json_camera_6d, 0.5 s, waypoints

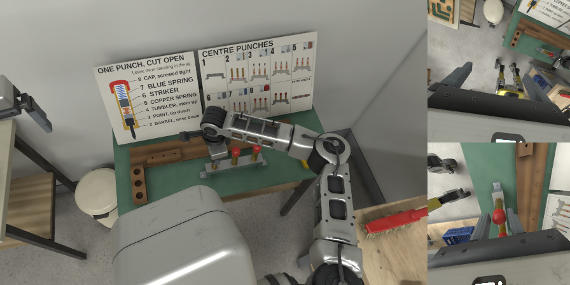R 2 40 965, 1 46 89, -28 -85 44, 37. L -365 -15 555, 0 46 89, 95 -28 14, 110. Base. Camera 1024, 0 -46 -89
{"right": {"position": [0.002, 0.040, 0.965], "rotation": [-0.959, 0.253, -0.124, -0.282, -0.852, 0.442], "gripper": 0.037}, "left": {"position": [-0.365, -0.015, 0.555], "rotation": [-0.312, -0.842, 0.440, 0.950, -0.278, 0.142], "gripper": 0.110}, "base": [0.000, 0.000, 0.000]}

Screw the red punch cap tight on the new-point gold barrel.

{"right": {"position": [0.002, 0.040, 0.965], "rotation": [-0.188, 0.873, -0.450, -0.982, -0.166, 0.087], "gripper": 0.037}, "left": {"position": [-0.365, -0.015, 0.554], "rotation": [-0.312, -0.842, 0.440, 0.950, -0.278, 0.142], "gripper": 0.110}, "base": [0.000, 0.000, 0.000]}
